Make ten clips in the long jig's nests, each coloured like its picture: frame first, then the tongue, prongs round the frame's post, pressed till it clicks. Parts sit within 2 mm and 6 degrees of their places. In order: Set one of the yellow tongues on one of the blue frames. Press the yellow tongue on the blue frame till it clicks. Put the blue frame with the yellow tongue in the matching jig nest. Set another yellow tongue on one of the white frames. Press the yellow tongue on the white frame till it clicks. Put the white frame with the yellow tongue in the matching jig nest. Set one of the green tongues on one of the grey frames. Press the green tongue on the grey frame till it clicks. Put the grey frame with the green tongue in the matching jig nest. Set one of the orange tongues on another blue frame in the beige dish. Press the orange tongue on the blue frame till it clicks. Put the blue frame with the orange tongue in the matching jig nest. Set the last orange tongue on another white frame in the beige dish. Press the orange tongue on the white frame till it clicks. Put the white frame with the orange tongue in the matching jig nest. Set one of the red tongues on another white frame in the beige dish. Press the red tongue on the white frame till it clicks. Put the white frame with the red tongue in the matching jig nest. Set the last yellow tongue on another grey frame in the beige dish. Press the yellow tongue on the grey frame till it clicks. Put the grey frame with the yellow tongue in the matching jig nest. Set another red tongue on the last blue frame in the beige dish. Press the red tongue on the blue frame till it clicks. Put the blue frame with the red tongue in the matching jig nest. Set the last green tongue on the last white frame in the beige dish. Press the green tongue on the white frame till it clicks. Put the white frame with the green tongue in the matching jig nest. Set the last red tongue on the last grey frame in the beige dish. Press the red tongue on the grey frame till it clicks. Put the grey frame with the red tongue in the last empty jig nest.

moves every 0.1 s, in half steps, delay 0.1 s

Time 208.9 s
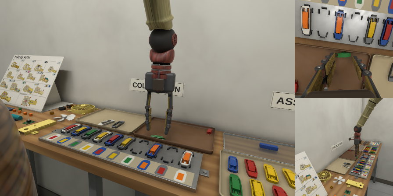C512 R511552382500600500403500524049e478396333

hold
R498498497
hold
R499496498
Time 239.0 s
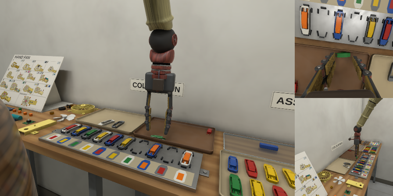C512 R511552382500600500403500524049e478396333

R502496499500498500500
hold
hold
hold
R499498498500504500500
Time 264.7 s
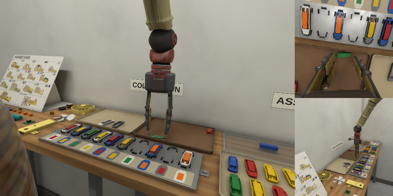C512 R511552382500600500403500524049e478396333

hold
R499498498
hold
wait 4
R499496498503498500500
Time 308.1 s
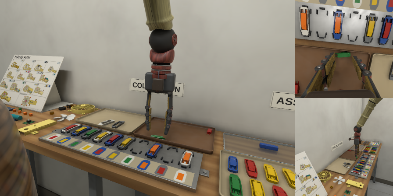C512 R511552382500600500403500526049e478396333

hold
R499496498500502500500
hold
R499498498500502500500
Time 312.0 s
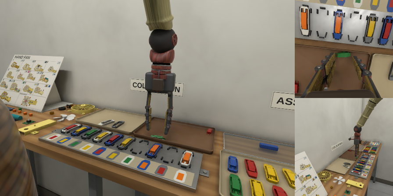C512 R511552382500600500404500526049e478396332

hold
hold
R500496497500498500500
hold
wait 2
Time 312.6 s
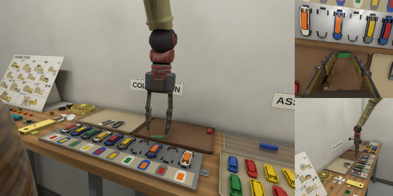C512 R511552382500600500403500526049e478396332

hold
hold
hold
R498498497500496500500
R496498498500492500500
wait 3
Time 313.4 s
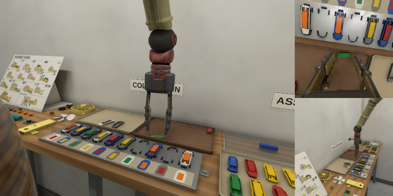C512 R510552382500600500403500522049e478396333

R500496497
hold
R502496499
hold
R500498497
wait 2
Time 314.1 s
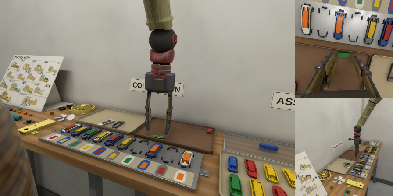C512 R511552382500600500403500522049e478396333

hold
R500496500500502500500
R500496500500506500500
hold
hold
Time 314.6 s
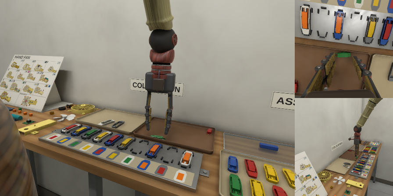C512 R511552382500600500403500525049e478396333

R500496497500498500500
hold
hold
R499498498
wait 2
R500496497500502500500
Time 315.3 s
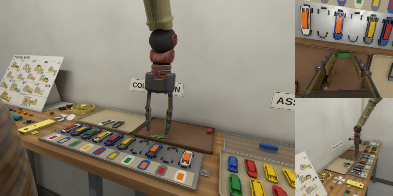C512 R511552382500600500403500524049e478397333

hold
R500496497500502500500
hold
hold
hold
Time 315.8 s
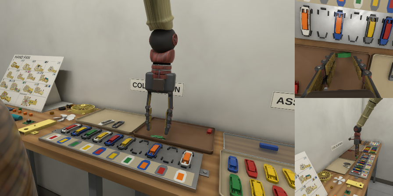C512 R511552382500600500403500525049e478397333

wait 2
R499496498500504500500
hold
R499496498502504499500
hold
R499498498
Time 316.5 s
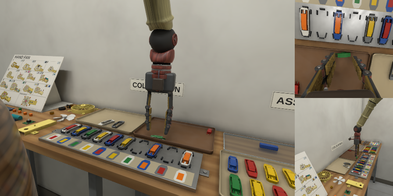C512 R511552382500600500404500528049e478396332

hold
hold
hold
R500496497501496502500
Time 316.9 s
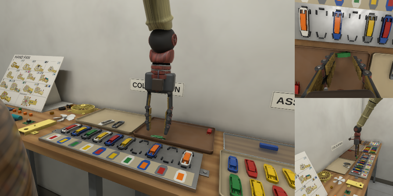C512 R511552382500600500404500528049e478396333

R500496497501494502500
R500496497500496500500
hold
hold
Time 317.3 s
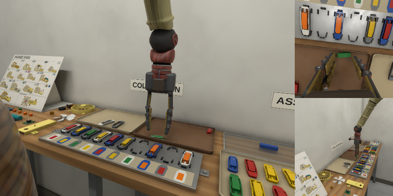C512 R511552382500600500403500525049e478396332

R497498500500498500500
hold
R497496500
R499496498
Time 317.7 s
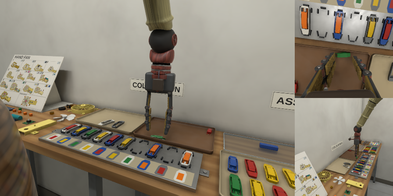C512 R511552382500600500403500524049e478396333

hold
hold
R500496497500502500500
R500496497500504500500
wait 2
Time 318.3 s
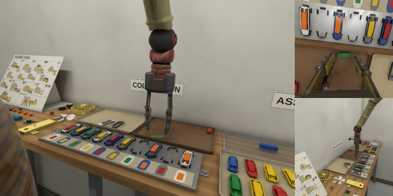C512 R511552382500600500403500526049e478396332

hold
R500498497500498500500
hold
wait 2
R499496498500504500500
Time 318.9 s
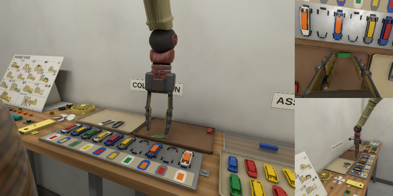C512 R511552382500600500403500525049e478396332

R499496498500506500500
hold
hold
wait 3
R499496498500496500500
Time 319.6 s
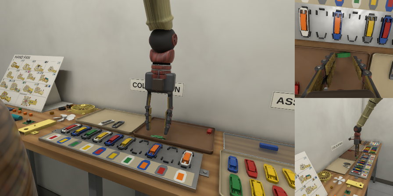C512 R511552382500600500404500528048e478396333

R502496499500494500500
hold
hold
hold
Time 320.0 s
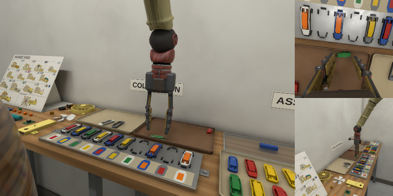C512 R511552382500600500403500525049e478396333

R498498497
R496498498500498500500
hold
hold
hold
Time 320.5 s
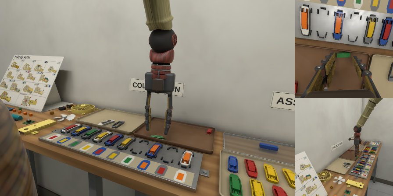C512 R511552382500600500403500524049e478397333

R502496499502498499500
hold
R500496497
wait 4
R499496498501498502500
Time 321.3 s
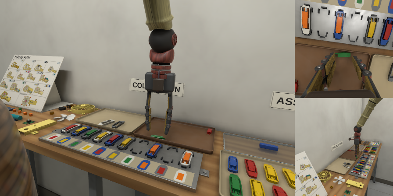C512 R511552382500600500403500524049e478396332

hold
R499498498500500500500
hold
hold
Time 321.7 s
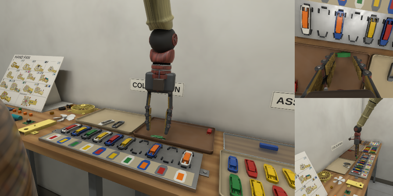C512 R511552382500600500403500523049e478396333

R499496498500504500500
R500496497500508500500
hold
hold
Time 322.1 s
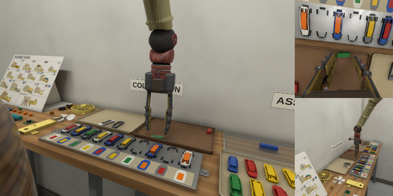C512 R511552382500600500404500527048e478396332

hold
R499496498500496500500
R499496498500494500500
hold
hold
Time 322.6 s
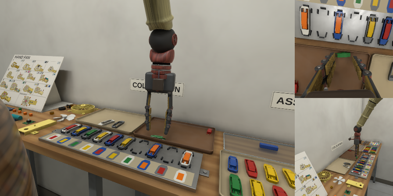C512 R511552382500600500403500524049e478396332

R500498497500502500500
R500498497500504500500
hold
hold
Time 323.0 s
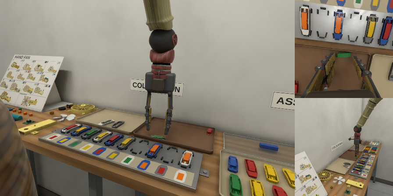C512 R511552382500600500403500526049e478397333

hold
R500496497500502500500
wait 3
R497496500500496500500
hold
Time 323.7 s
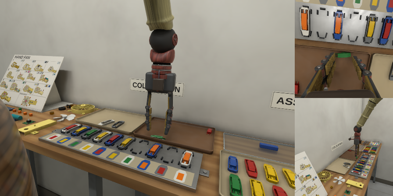C512 R511552382500600500404500526049e478396332

R497496500500496500500
hold
hold
hold
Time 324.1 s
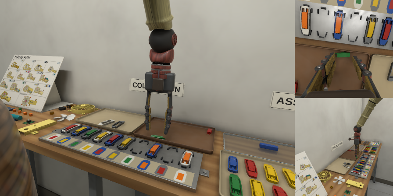C512 R511552382500600500403500524049e478396333

R500498497
hold
hold
hold
R500496497
R500496497502502499500
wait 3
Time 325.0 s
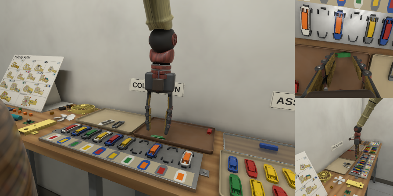C512 R511552382500600500403500525049e478396332

hold
R500498500501502502500
hold
R500496497
hold
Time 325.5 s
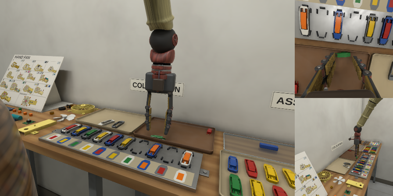C512 R511552382500600501403499526049e478396332

hold
hold
R499498498499502498500
hold
R499496498500502500500
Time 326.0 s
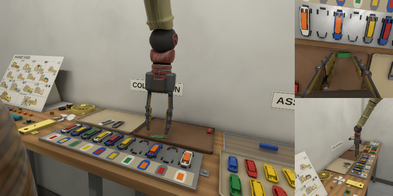C512 R511552382500600500404500527049e478396332

hold
R500496497
hold
hold
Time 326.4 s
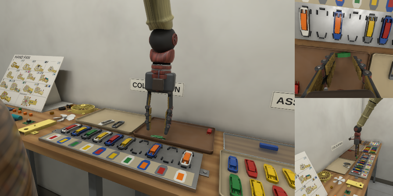C512 R511552382500600500404500527049e478396332

R499498498
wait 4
R502496499
hold
hold
hold
R499496498500498500500
R498496497498494501500
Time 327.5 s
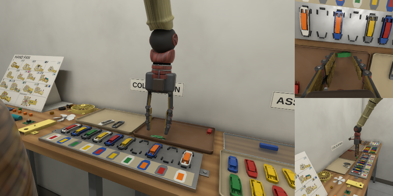C512 R511552382500600500404500527049e478396332

hold
R499498498500498500500
hold
hold
